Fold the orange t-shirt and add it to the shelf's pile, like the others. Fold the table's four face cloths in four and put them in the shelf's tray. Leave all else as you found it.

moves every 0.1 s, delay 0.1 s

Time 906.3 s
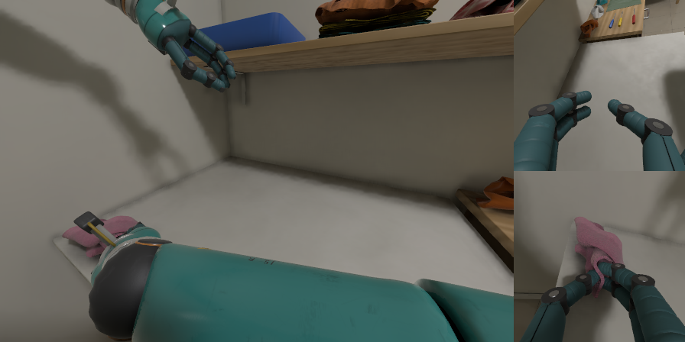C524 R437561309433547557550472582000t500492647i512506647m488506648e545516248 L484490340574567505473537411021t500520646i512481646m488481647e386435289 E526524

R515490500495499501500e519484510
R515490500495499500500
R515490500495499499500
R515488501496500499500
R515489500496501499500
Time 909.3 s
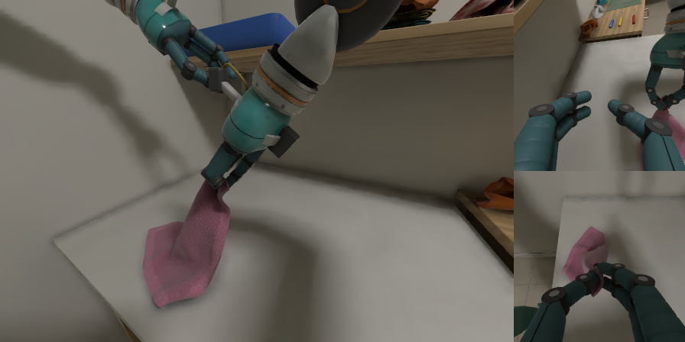C524 R486526308450581530547496588000t500492647i512506647m488506648e579455256 L484490340574567505473537411021t500520646i512481646m488481647e386436289 E526524

R512488500499498495500
R508493500
hold
hold
hold
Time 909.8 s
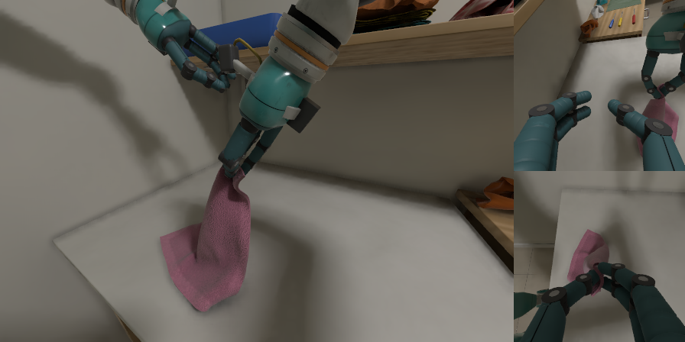C524 R490522308454584528544494589000t500492647i512506647m488506648e580452255 L484490340574567505473537411021t500520646i512481646m488481647e386436289 E526524

hold
hold
hold
R505495500500499497500
R511489500499498495500e501487497
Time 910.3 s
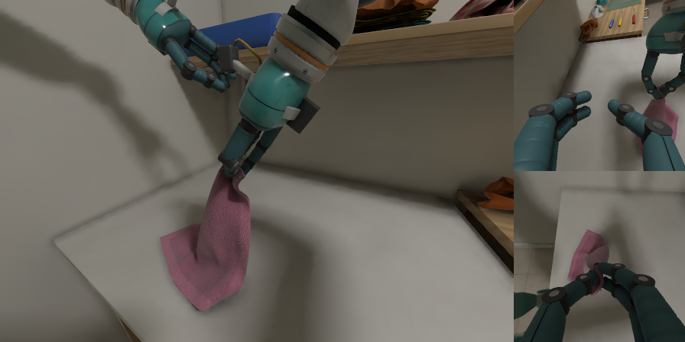C524 R491522308454584528544494590000t500492647i512506647m488506648e580451255 L484490340574567505473537411021t500520646i512481646m488481647e386436289 E526524

R514486500499498494500
R514488499499498494500
R514488500499497494500
R513487500499497494500
R513487500499498495500
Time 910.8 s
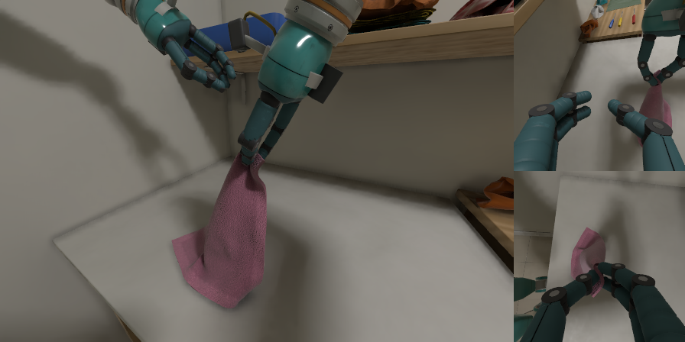C524 R498516308463589525539491592000t500493647i512506647m488506648e582445252 L484490340574567505473537411021t500520646i512481646m488481647e386436289 E526524

R513487500499498495500
R513487500499498494500
R513488500499498494500
R513488499499498494500
R514488499499498494500
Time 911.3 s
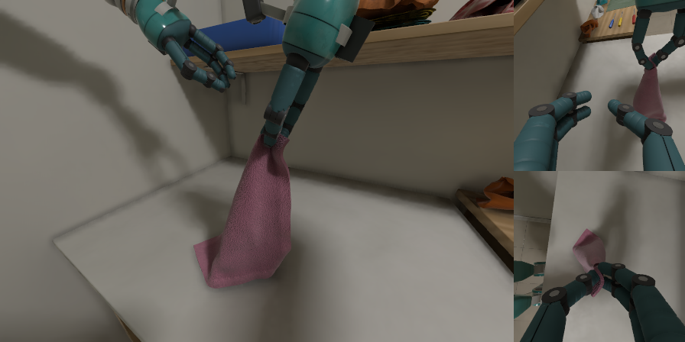C524 R506509307471593522534488593000t500493647i512506647m488506648e582440250 L484490340574567505473537411021t500520646i512481646m488481647e386436289 E526524

R514487500499498494500
R513488500499497494500
R513488499499496494500
R513488500499496494500
R514488500498496493500e497489497
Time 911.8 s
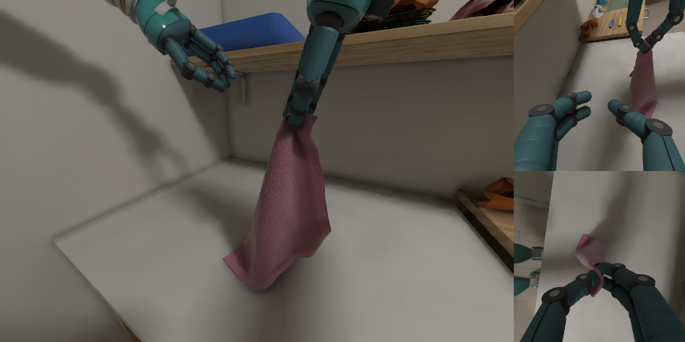C524 R514502307481596519527486595000t500493647i512506647m488506648e583435248 L484490340574567505473537411021t500520646i512481646m488481647e386436289 E526524

R513488500498495493500e496489497
R513488500498494493500
R513488499498494492500
R513489499498494492500
R513489500498494493500
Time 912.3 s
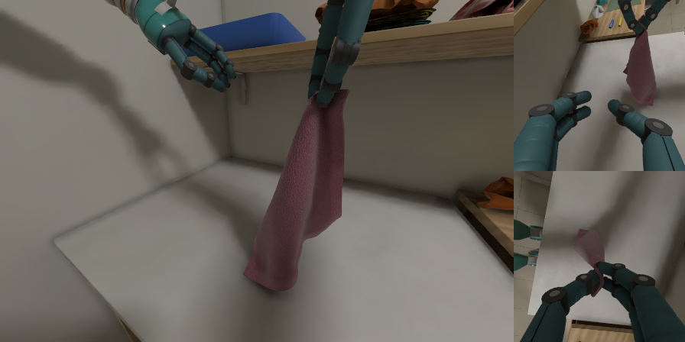C524 R521496307493599515515487598000t500493647i512506647m488506648e581430247 L484490340574567505473537411021t500520646i512481646m488481647e386436289 E526524

R514488500498494493500
R514488499498495492500
R513488499498495492500
R513488500498494493500
R513489500498494493500
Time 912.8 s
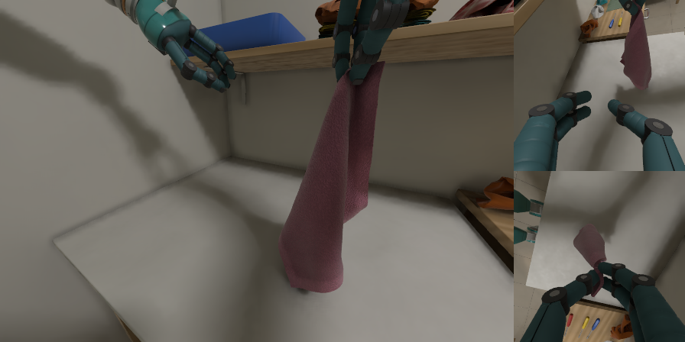C524 R529489307505599511502489599000t500493647i512507647m488506648e579427246 L484490340574567505473537411021t500520646i512481646m488481647e386435289 E526524

R513489499498494493500
R512489499498494493500
R512490500499495493500
R509492500499496495500
R507495499499497496500
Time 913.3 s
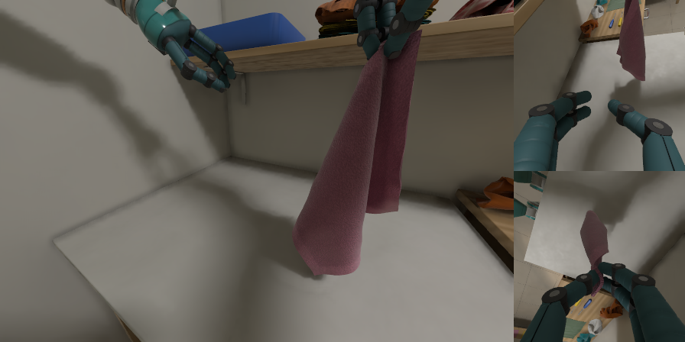C524 R536484307516598509490492599000t500493647i512507647m488506648e577424245 L484490340574567505473537411021t500520646i512481646m488481647e386435289 E526524

R504497499
R501499500
hold
hold
hold
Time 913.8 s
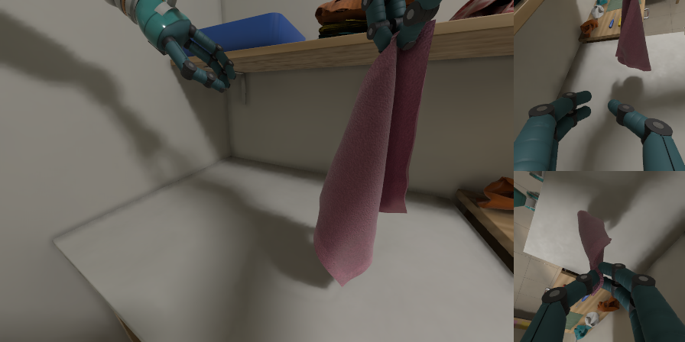C524 R538482307519598509488493599000t500493647i512507647m488506648e577424245 L484490340574567505473537411021t500520646i512481646m488481647e386436289 E526524

hold
hold
hold
hold
hold
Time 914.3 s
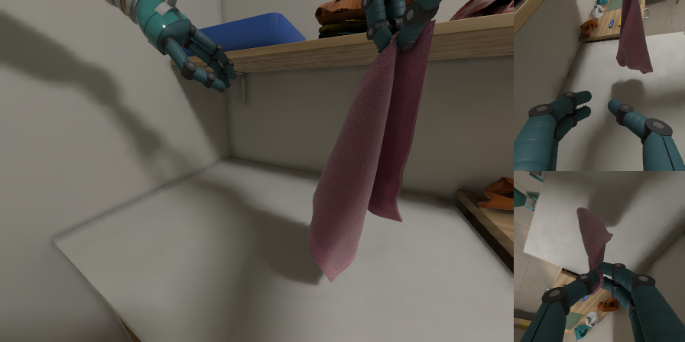C524 R538483307519598509488493599000t500493647i512507647m488506648e577424245 L484490340574567505473537411021t500520646i512481646m488481647e386435289 E526524

hold
hold
hold
hold
hold
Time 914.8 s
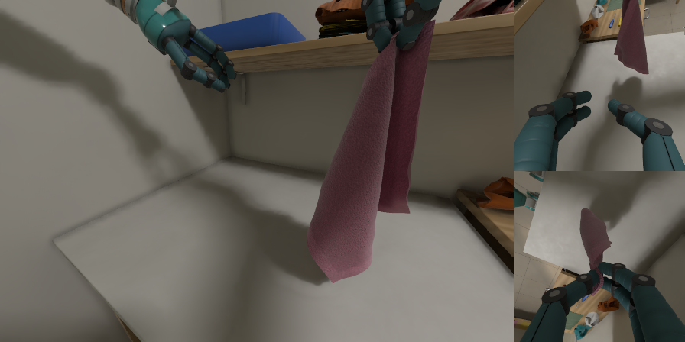C524 R538483307519598509488493599000t500493647i512507647m488506648e577424245 L484490340574567505473537411021t500520646i512481646m488481647e386435289 E526524

hold
hold
hold
hold
hold
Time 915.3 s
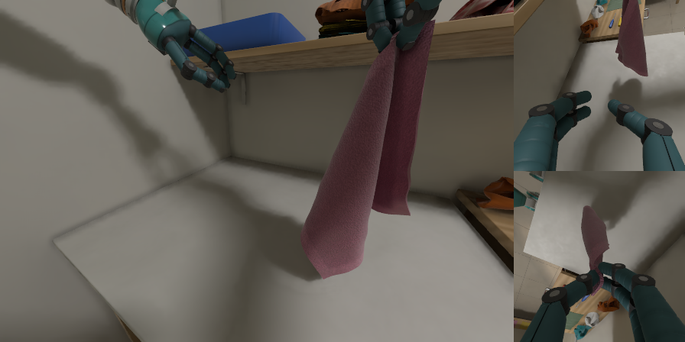C524 R538483307519598509488493599000t500493647i512507647m488506648e577424245 L484490340574567505473537411021t500520646i512481646m488481647e386435289 E526524

hold
hold
hold
hold
hold
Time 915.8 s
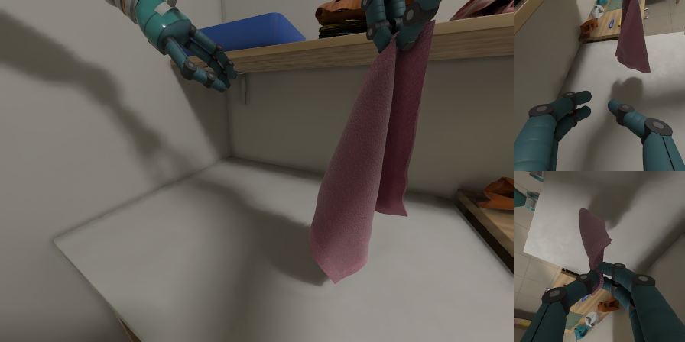C524 R538483307519598509488493599000t500493647i512507647m488506648e577424245 L484490340574567505473537411021t500520646i512481646m488481647e386435289 E526524

hold
hold
hold
hold
hold
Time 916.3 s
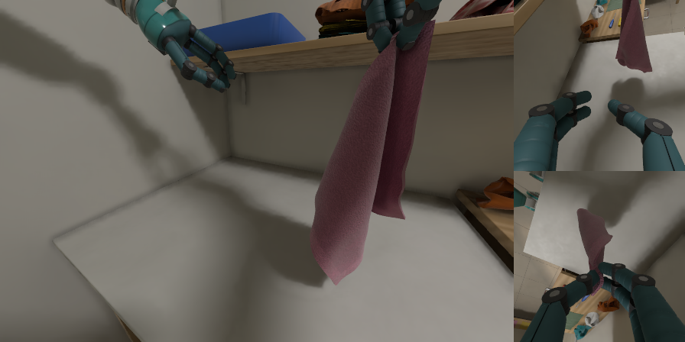C524 R538483307519598509488493599000t500493647i512507647m488506648e577424245 L484490340574567505473537411021t500520646i512481646m488481647e386435289 E526524

hold
hold
hold
hold
hold
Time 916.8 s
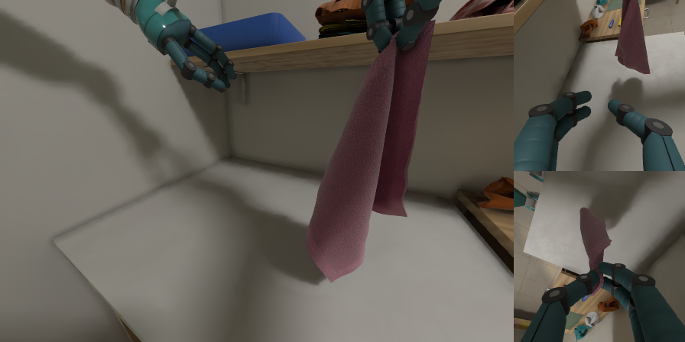C524 R538483307519598509488493599000t500493647i512507647m488506648e577424245 L484490340574567505473537411021t500520646i512481646m488481647e386435289 E526524

hold
hold
hold
hold
hold
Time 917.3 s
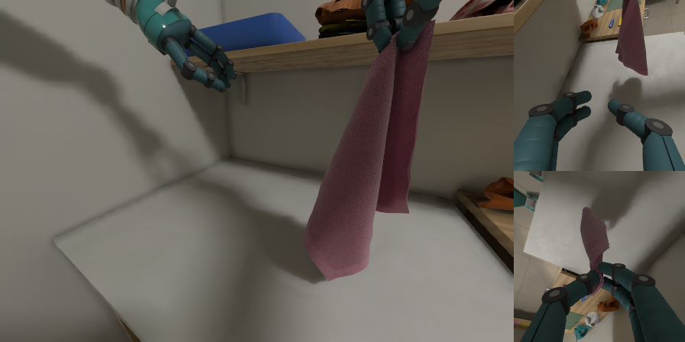C524 R538483307519598509488493599000t500493647i512507647m488506648e577424245 L484490340574567505473537411021t500520646i512481646m488481647e386435289 E526524

hold
hold
hold
hold
hold
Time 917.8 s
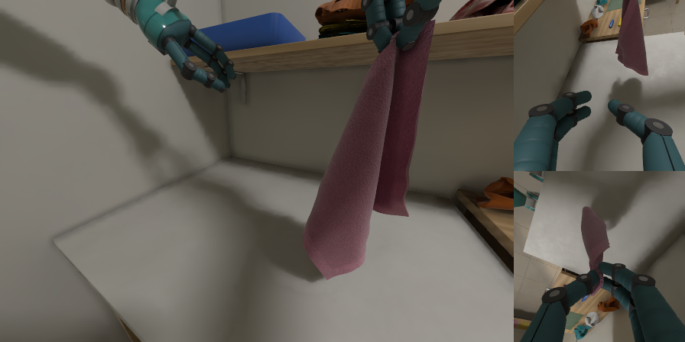C524 R538483307519598509488493599000t500493647i512507647m488506648e577424245 L484490340574567505473537411021t500520646i512481646m488481647e386435289 E526524

hold
hold
hold
hold
hold
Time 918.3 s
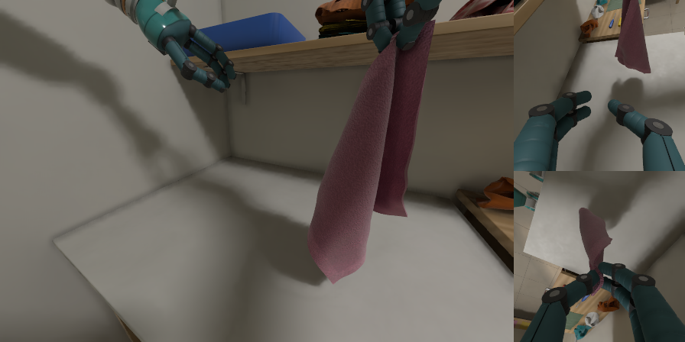C524 R538483307519598509488493599000t500493647i512507647m488506648e577424245 L484490340574567505473537411021t500520646i512481646m488481647e386435289 E526524

hold
hold
hold
hold
hold
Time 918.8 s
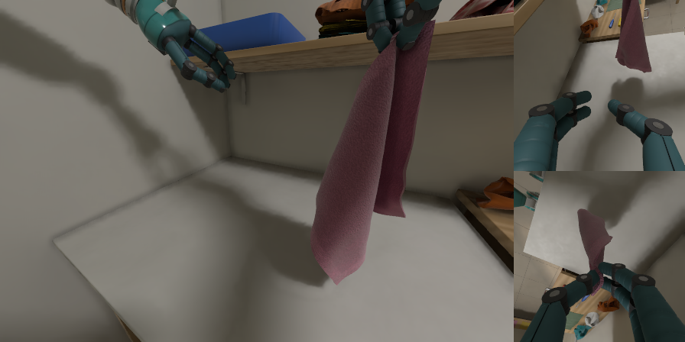C524 R538483307519598509488493599000t500493647i512507647m488506648e577424245 L484490340574567505473537411021t500520646i512481646m488481647e386435289 E526524

hold
hold
hold
hold
hold
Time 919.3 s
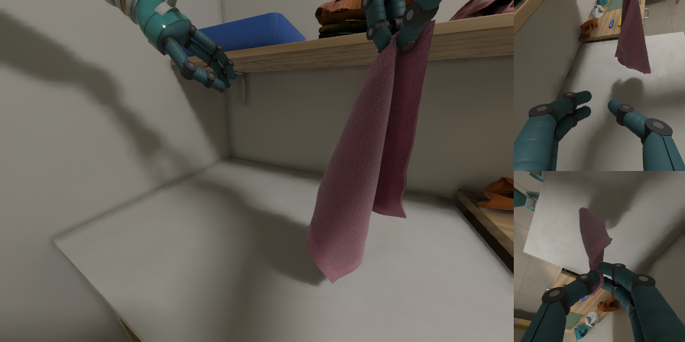C524 R538483307519598509488493599000t500493647i512507647m488506648e577424245 L484490340574567505473537411021t500520646i512481646m488481647e386435289 E526524

hold
hold
hold
hold
hold
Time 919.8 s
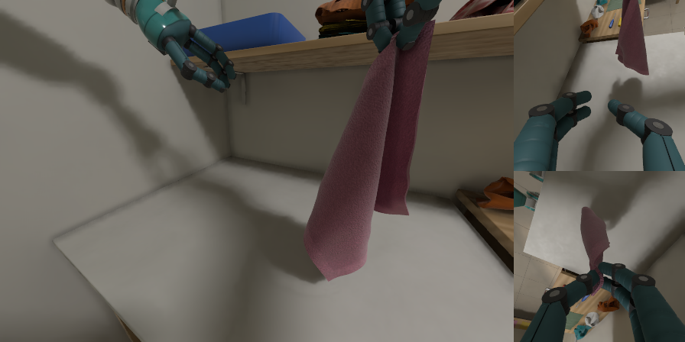C524 R538483307519598509488493599000t500493647i512507647m488506648e577424245 L484490340574567505473537411021t500520646i512481646m488481647e386435289 E526524

hold
hold
R500500500500498500500 L500503499499500499500
R499500500500495500500e500497498 L500506499
R499500500500492500500 L500510498498501498500
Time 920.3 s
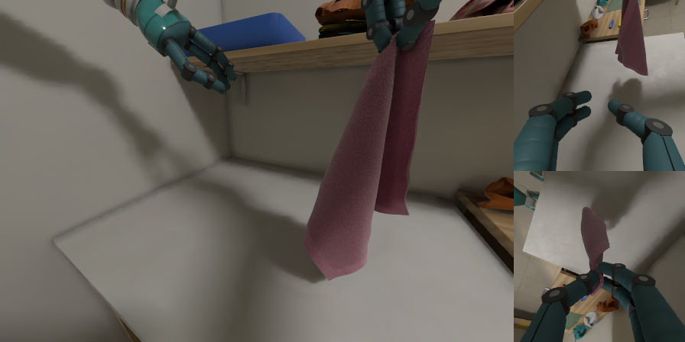C524 R538483307518598509485493599000t500493647i512507647m488506648e577424245 L484492340575566505473536411021t500520646i512481646m488481647e386436289 E526524

R499499499500491500500 L500512497497501497500
R500500499500490500500 L500514497496501497500e499511503
R500499500500489500500e505502500 L501514496496502497500e498513504
R499500500499488500500 L501515496496502496500e499512504
R499496500500488500500 L501510497497501496500e498511502
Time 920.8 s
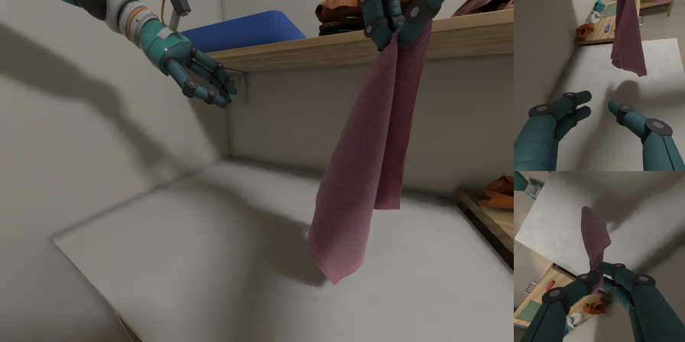C524 R537481307516598513465493594000t500493647i512507648m488506648e580423244 L485497338579562498473532409021t500520646i512481646m488481647e386440291 E526524

R500501499500488500500 L501515496496501497500
R500502499500488500500 L502516496496502497500
R499500500500488500500 L503512496496502496500
R499499500500488500500 L502511496496501496500
R499499499500488500500 L502512495497501497500e499515504
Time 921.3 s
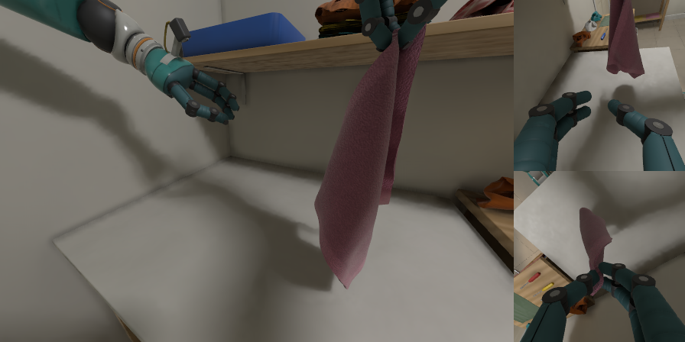C524 R537482306512598516445493583000t500493647i512507648m488506648e582425243 L486506336582556492472527408021t500520646i512481646m488481647e386447293 E526524

R499500499500488500500 L503511495497502497500e499516504
R499500500500488500500 L503511495496502497500e499517504
R499499500500488500500 L503508496496502496500e499516503
R500501499500489500500 L502510495496501496500e498518502
R500499499500489499500 L503507496496501496500e498517501
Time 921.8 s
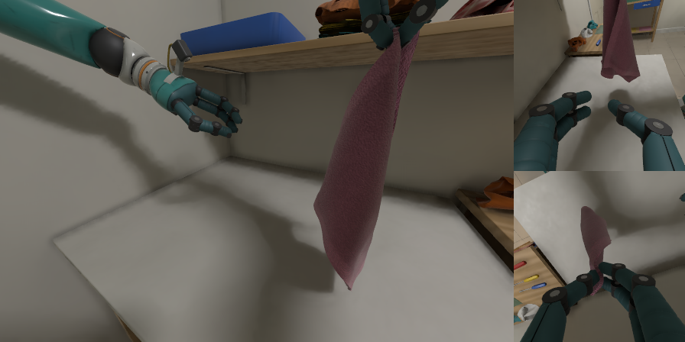C524 R536482306508598519428493569000t500493647i512507648m488506648e585426242 L487511333585550485471522407021t500520646i512481646m488481647e385456295 E526524

R499500499500488499500 L503508495496502497500e499517502
R499500500500488500500 L504507495496502497500e500515502
R500500500500488500500 L504506495496501497500e500514502
R500498500500488500500 L504504495496502497500e500513501
R499501500499488500500 L504507494496502498500e501513502
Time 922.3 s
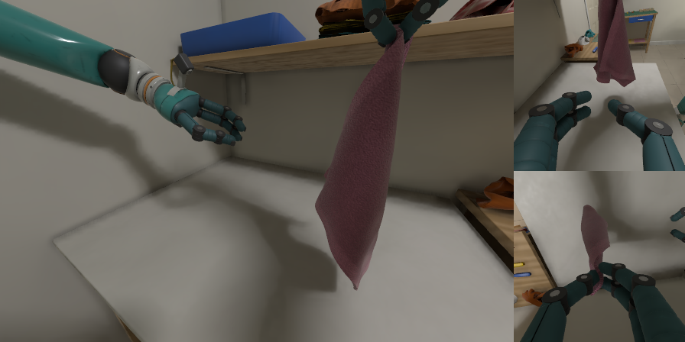C524 R536482306504598520414494550000t500493647i512507648m488506648e587428241 L489515330587544479469517406021t500520646i512481646m488481647e385464296 E526524

R499498500500488500500 L505505495496502498500e502512502
R499501499500488500500 L505506494496502498500e502513502
R499499499500489500500 L505504494496502497500e502512502
R500500500500489500500 L506506493496502497500e503512502
R500500500500488500500 L506505494496502497500e503512502
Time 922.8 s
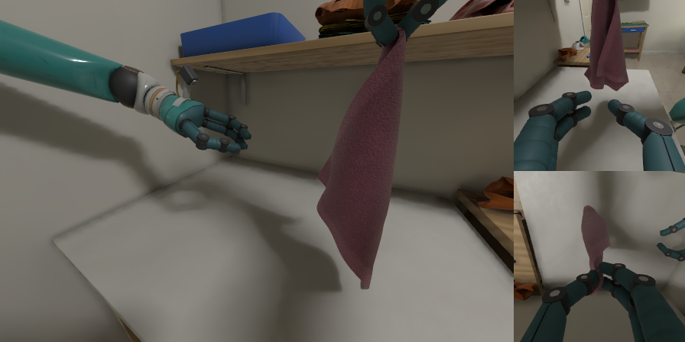C524 R535482306500598520405493530000t500493647i512507648m488506648e589430241 L492517327588538472466511407021t500520646i512481646m488481647e386471297 E526524

R499499500500488500500 L507503494496502498500e503512502
R500501499500488500500 L507506493496501498500e503513502
R500499499500488500500 L507503493496502497500e503512501
R499499500500488500500 L507503493496502497500e504513501
R499500500500488500500 L508503493496502498500e504513501
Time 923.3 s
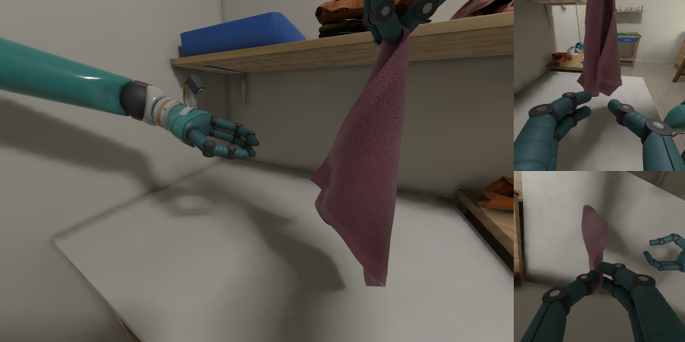C524 R535481306495598520401493507000t500493647i512507648m488506648e591431241 L496519323589531466463506407021t500520646i512481646m488481647e388478298 E526524

R499500500500488499500 L508503492496502498500e504513501
R499500500500489499500t500512494 L508502493496502498500e504512501
R499500500500490500500 L506502494496501498500e504511500
R500500500500492500500 L505501495497501498500e503510499
R500499500500495500500 L504500497498501498500e502508499
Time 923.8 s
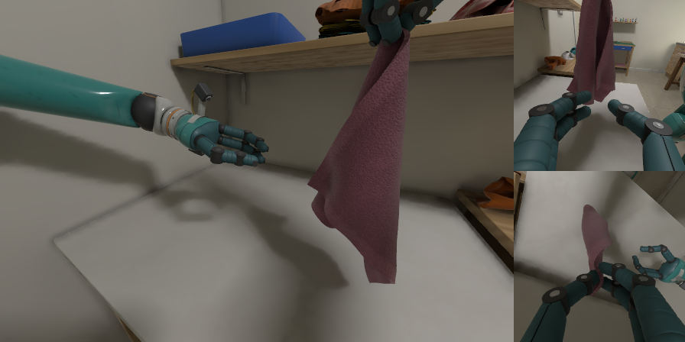C524 R534481305491598519401494487000t500494647i512507647m488506648e592433241 L500520319589525462460501408021t500520646i512481646m488481647e390484298 E526524

R500501500500497500500 L503501498e501506500
R500500500500499500500 L501500499
hold
hold
hold
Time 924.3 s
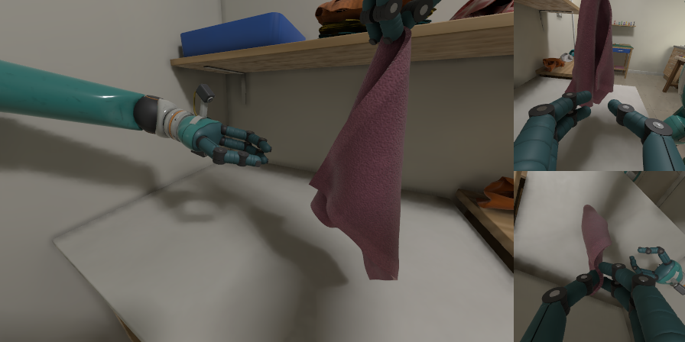C524 R534481305491598518401494485000t500494647i512507647m488506648e592433241 L501520318589524461460500408021t500520646i512481646m488481647e391486298 E526524

hold
hold
hold
hold
hold
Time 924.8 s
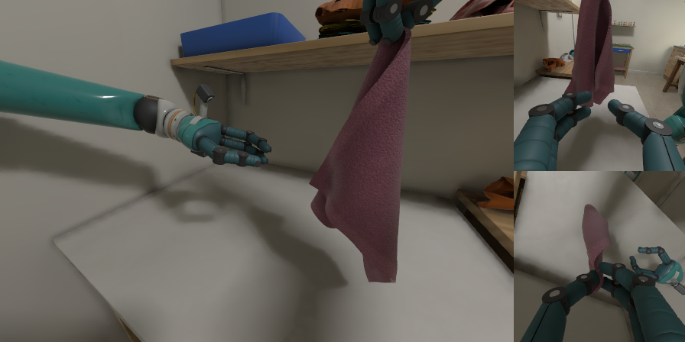C524 R534481305491598518401493485000t500494647i512507647m488506648e592433241 L501520319589524461460500408021t500520646i512481646m488481647e391486298 E526524

hold
hold
hold
hold
hold
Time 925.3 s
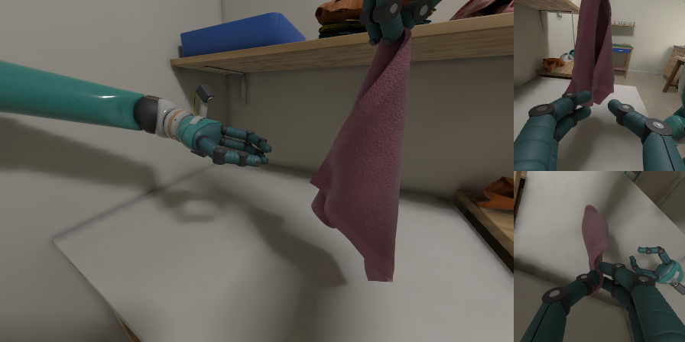C524 R534481305491598518401493485000t500494647i512507647m488506648e592433241 L501520319589524461460500408021t500520646i512481646m488481647e391486298 E526524

hold
hold
L503501500500501500500
L506502500e506507502
L510503499500502500500e509510503
L512503498500503500500e512511505
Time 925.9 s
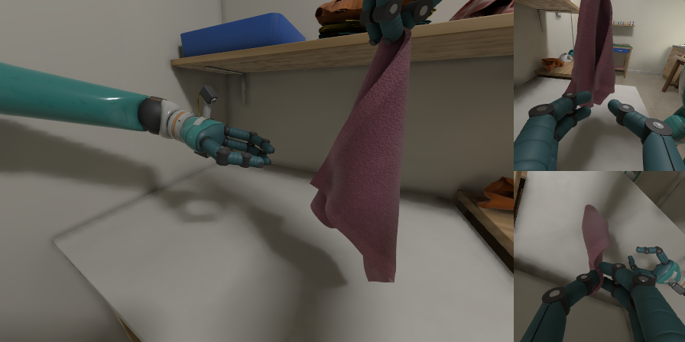C524 R534481305491598518401494485000t500494647i512507647m488506648e592433241 L503521318588524459458500409021t500520646i512481646m488481647e393488299 E526524

L514504498500504500500e514514505
L514504498500504500500e515516504
L514504497500504500500e515516503
L514504496500504500500e515516502
L514504496500504501500e516516502
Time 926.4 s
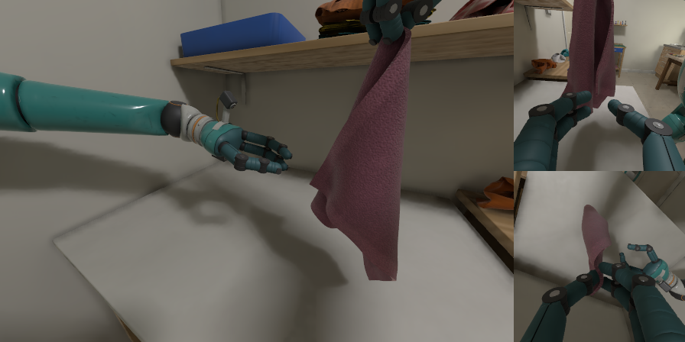C524 R534481305491598518401494485000t500494647i512507647m488506648e592433241 L511523317585524453451500413021t500520646i512481646m488481647e401497301 E526524

L514503496501504500500e516515501
L514504495500504500500e515515500
L513504494500503500500e514514500
L513505493e511510500
L513503493e508506500
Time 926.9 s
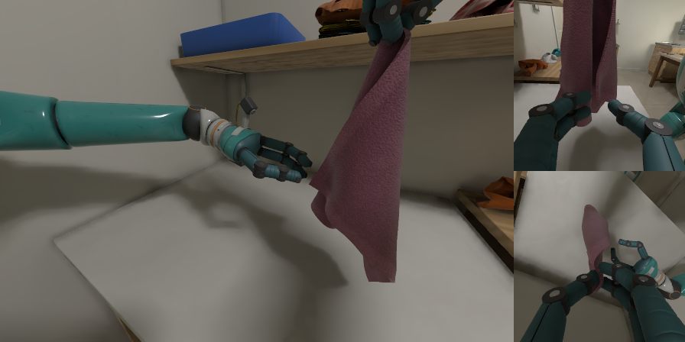C524 R534481305491598518401494485000t500494647i512507647m488506648e592433241 L518525314582524448446500416021t500520646i512481646m488481647e409504302 E526524

L512503493
L510503493
L508502494
L506502496
hold
